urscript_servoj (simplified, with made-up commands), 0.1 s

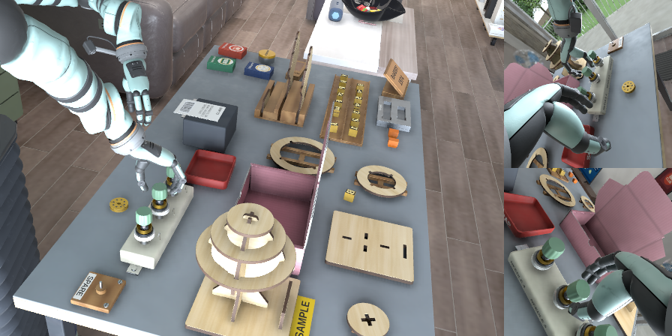R joints 116 41 -126 110 65 -52 127, 503 -89 104, 0 0 -100, 100 6 0, 40, tips 12 13 104, 20 65 105, 6 66 105. L joints 60 59 -52 120 93 -71 30, 432 101 148, 0 0 -100, -51 86 0, 52, tips 13 -7 105, 20 -72 105, 5 -72 105. Torso joints 292. Camera 604 -873 732, 7 81 -58, 99 -2 10
right: servoj([2.0191, 0.7073, -2.1922, 1.9207, 1.1389, -0.9049, 2.2154])
right: rq_move(128)
right: set_thumb([0.012, 0.013, 0.104])
right: set_index([0.020, 0.065, 0.105])
right: set_middle([0.006, 0.066, 0.105])
left: servoj([1.0417, 1.0376, -0.9066, 2.0928, 1.6283, -1.2382, 0.5263])
left: rq_move(91)
left: set_thumb([0.013, -0.007, 0.105])
left: set_index([0.020, -0.072, 0.105])
left: set_middle([0.005, -0.072, 0.105])
set_torso([0.292])

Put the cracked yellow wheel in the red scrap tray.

right: servoj([2.0482, 0.7219, -2.1916, 1.9327, 1.1706, -0.9006, 2.1913])
right: rq_move(124)
right: set_thumb([0.013, 0.012, 0.104])
right: set_index([0.020, 0.066, 0.105])
left: servoj([1.0608, 1.0080, -0.9217, 2.0939, 1.6080, -1.2519, 0.5669])
